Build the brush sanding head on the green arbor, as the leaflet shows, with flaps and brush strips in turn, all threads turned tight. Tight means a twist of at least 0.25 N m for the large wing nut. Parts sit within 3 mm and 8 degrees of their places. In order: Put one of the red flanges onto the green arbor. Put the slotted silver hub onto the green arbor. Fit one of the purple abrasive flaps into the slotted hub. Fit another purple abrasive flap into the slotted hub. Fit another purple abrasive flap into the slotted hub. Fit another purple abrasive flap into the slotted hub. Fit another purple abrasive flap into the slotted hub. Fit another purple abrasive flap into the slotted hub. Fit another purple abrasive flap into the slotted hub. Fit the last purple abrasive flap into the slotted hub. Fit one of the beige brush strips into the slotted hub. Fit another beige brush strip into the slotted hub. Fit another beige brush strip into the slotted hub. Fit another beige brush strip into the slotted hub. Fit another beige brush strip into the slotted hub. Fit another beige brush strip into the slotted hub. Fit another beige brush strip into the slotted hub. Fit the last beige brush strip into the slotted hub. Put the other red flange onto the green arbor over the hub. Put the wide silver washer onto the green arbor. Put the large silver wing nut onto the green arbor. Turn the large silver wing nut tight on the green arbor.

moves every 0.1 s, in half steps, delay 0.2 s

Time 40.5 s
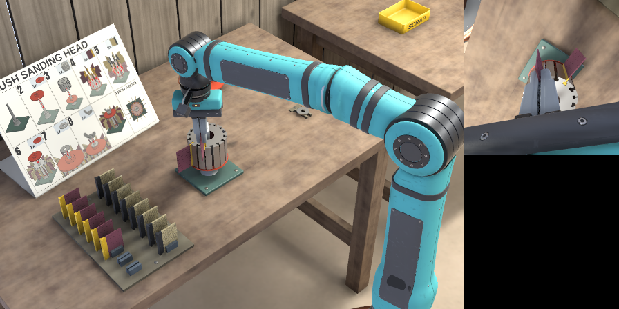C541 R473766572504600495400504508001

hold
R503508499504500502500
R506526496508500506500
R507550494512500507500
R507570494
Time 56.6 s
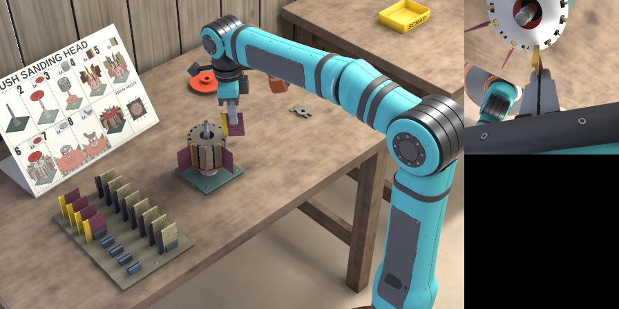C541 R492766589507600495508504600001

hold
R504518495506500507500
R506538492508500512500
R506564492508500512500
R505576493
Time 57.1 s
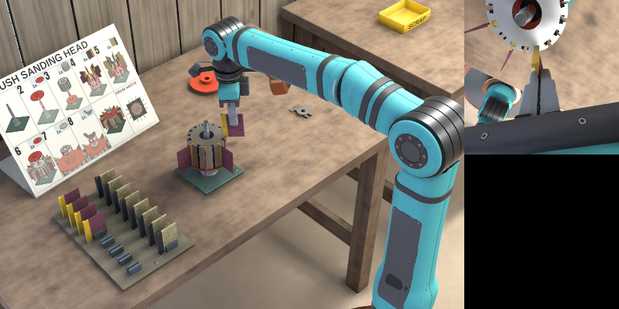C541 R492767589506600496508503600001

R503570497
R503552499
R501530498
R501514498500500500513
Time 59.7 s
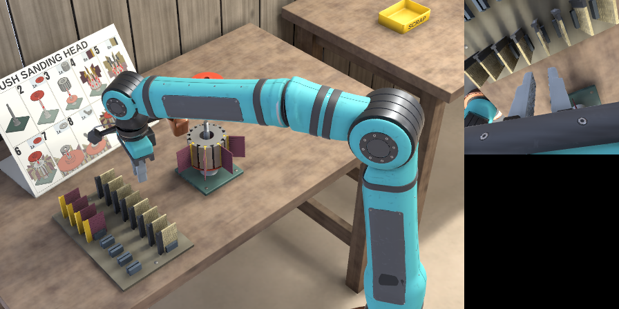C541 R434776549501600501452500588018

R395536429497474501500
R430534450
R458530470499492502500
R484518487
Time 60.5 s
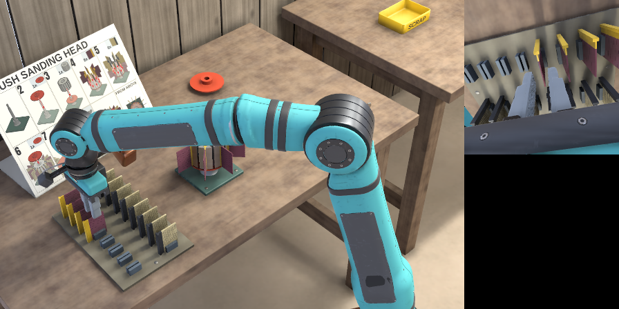C541 R410785533501600501435500576018

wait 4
R504496500
hold
hold
R502524501
R502548501
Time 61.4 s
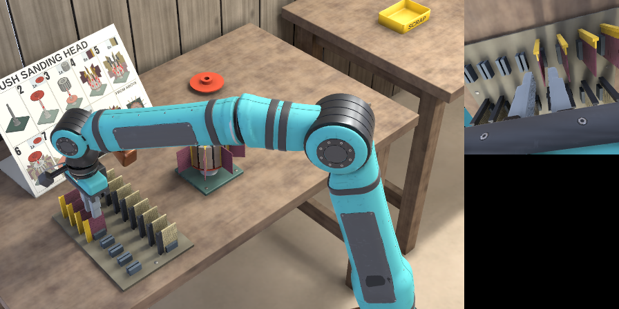C541 R410785533500600500435500576018

R502556501
R503542499
R504520500
R503508499500502500482
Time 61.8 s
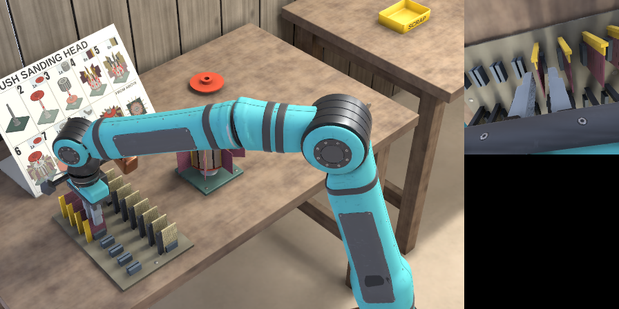C541 R410792534500600500435500576018

hold
hold
hold
R503492499
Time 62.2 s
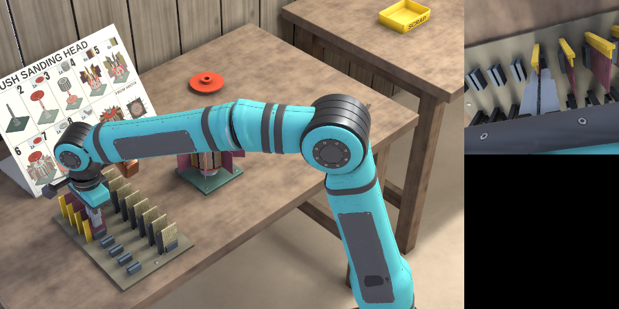C541 R410794534500600500436500576001

R503466499
R506434502
R523396518502500501500
R544374535504500500500
R570368557507498499500
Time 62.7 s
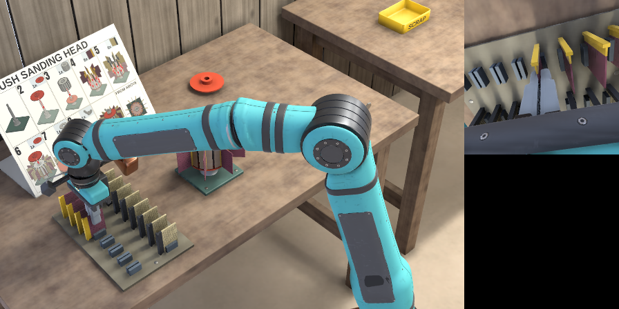C541 R410791534500600500436500577001

R588374571509498499500
R602388583510500497500
R608398590509500499500
R615408595510500497500
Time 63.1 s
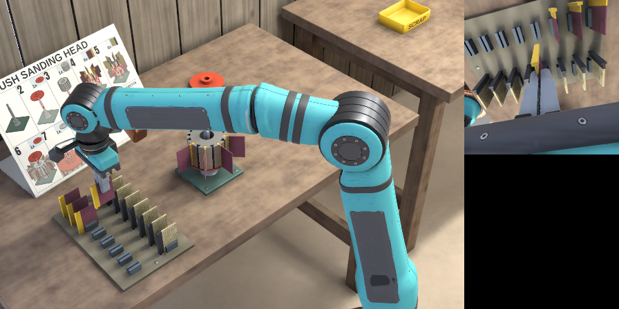C541 R419770541501600503435498576001

R618414598510500497500
R623424600510500497500
R626430604510500497500
R628442604510500497500
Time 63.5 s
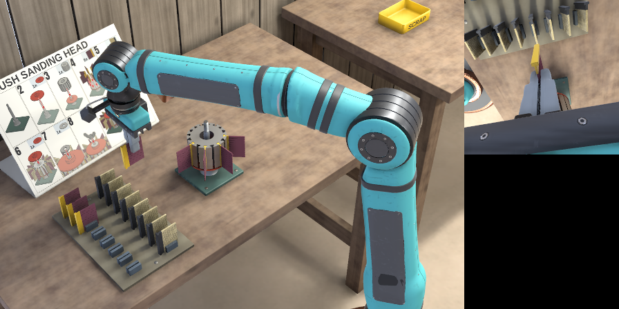C541 R435756554501600508435495576001

R631450608510500497500
R633466608510500497500
R634482611510500497500
R631510608512500498500
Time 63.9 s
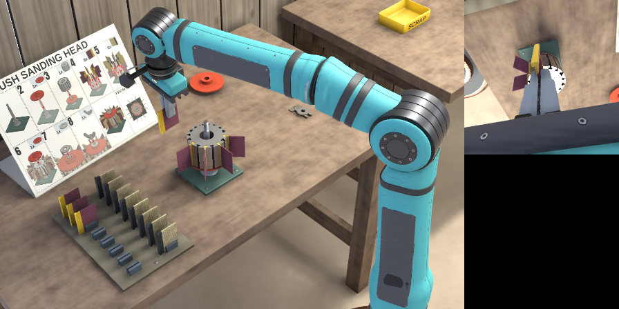C541 R458744574502599513435491576001

R622538602512500496500
R599574580
R572596557508500497500
R539594531
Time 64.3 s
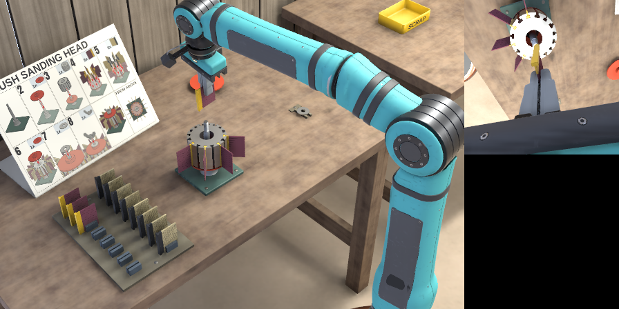C541 R479744592503598518435488575001

R520572515505500498500
R507540503
R503518499
hold
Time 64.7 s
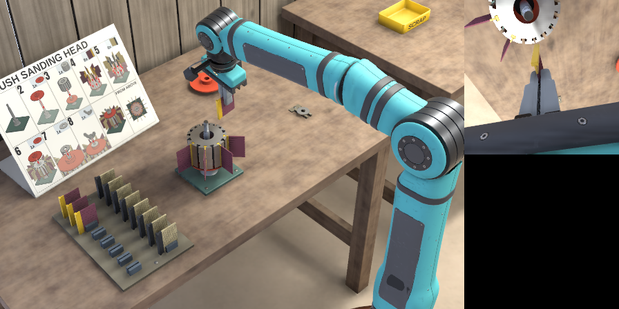C541 R488759599504598521435487575001

hold
hold
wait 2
R501498498
hold
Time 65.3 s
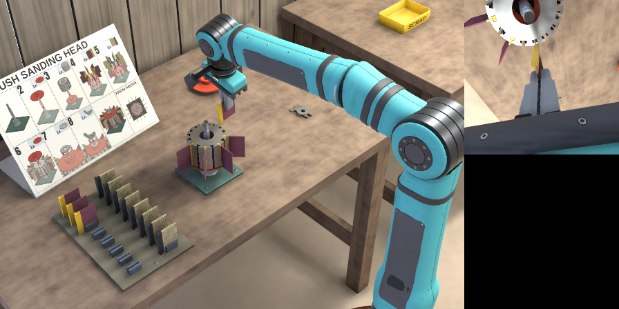C541 R488761599505597522435486574001

R499498497
hold
R501498498
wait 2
R503510499
R501520498
R502522496497500501500
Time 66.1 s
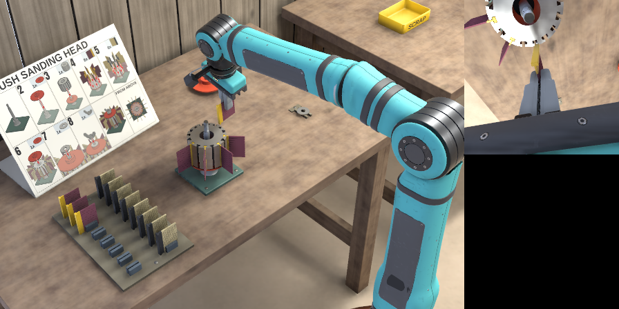C541 R488761599505597522435486574001

R502514496493500501500
R502510501481500505500
R503512508470500505500
R503512510472500506500
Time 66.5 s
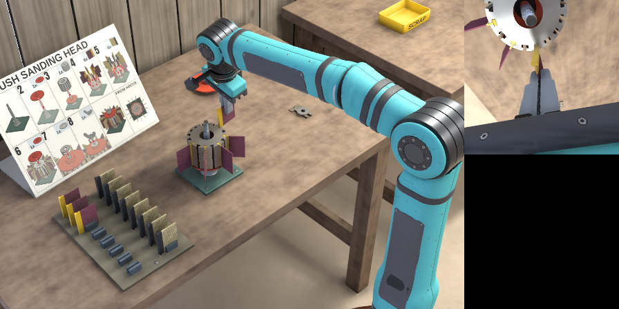C541 R488764599504598520435487575001

hold
hold
hold
hold
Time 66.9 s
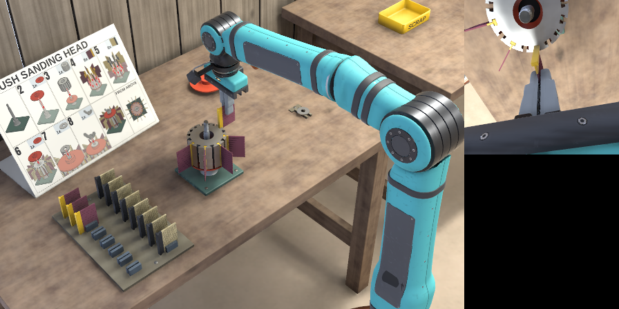C541 R488766601501600506435496576001

hold
R502518501493500501500
R503540503488500504500
R503566503488500504500
R504574502
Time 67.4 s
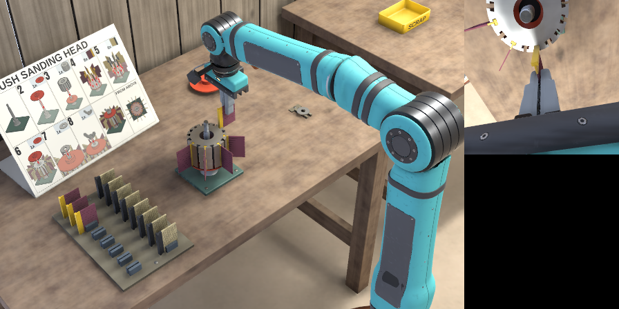C541 R488766600501600506435496576001

R503566497
R503552497
R503532499500500500500
R501516498500500500513
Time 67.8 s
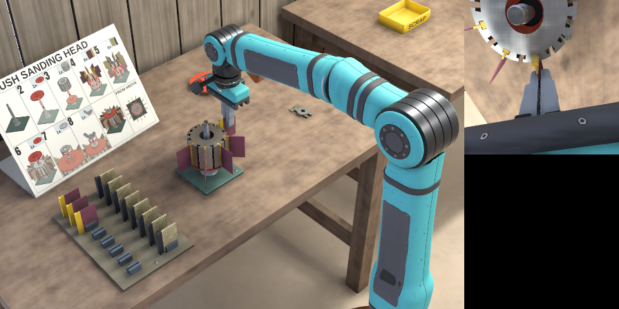C541 R489778601500600500435499576001

hold
hold
hold
hold
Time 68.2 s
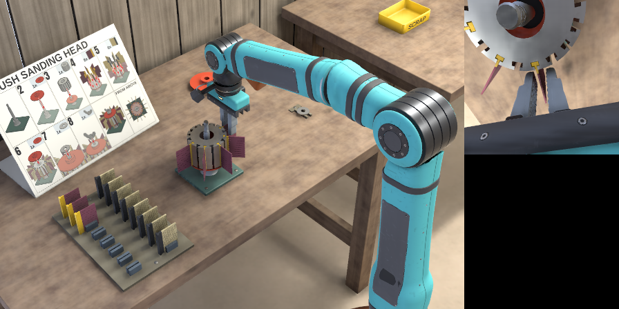C541 R489782601500600500435500576014

hold
R503464499
R499430497
R482394486
R457384467
R420400441
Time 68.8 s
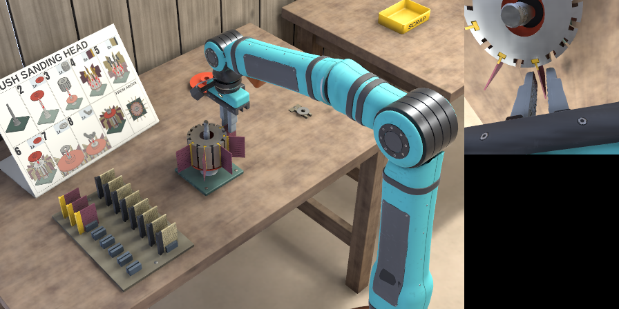C541 R489778601500600500435500576014

R391426419500500500504
R369460403
R359484397
R358504394
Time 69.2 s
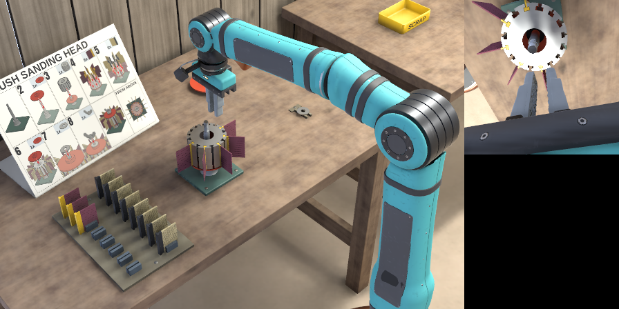C541 R478762593500600501435499576015

R355516395
R358528394
R357534396
R361542396
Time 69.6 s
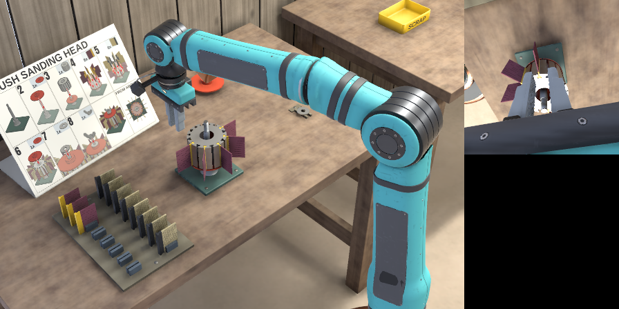C541 R455760577500600501435499576018

R360548397
R364554399
R365562402497500501500
R377570409
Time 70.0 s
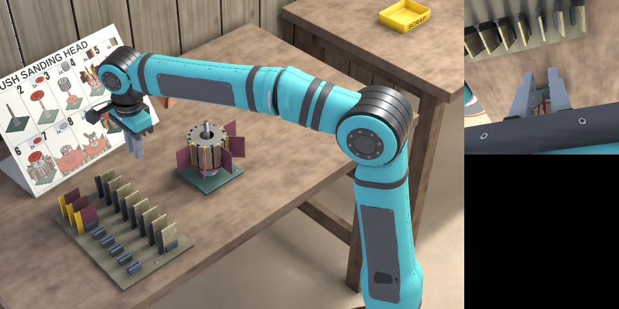C541 R431767560500600501435499576018

R393574419
R426568444
R457554467
R484534487
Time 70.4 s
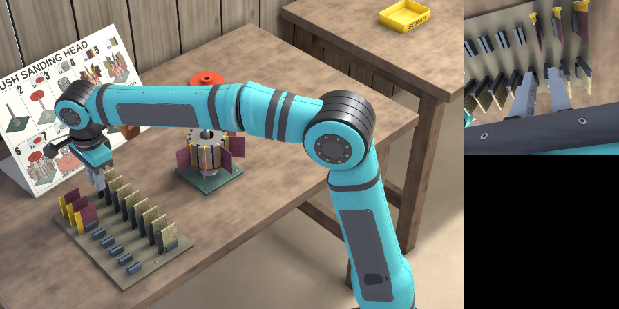C541 R410778544501600501435500576018

hold
hold
hold
R503498499
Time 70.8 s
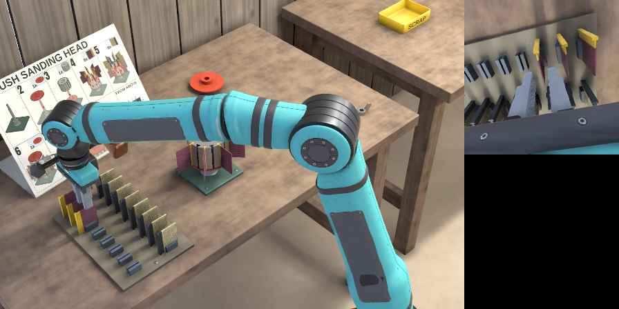C541 R404785540500600500435500576018

hold
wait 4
R504522502
R504546502
R504556502
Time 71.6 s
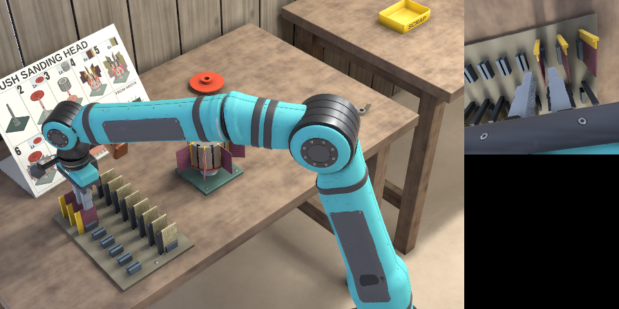C541 R404785540500600500435500576018

R503544499
R503522499
R503506499500502500482
R503498499
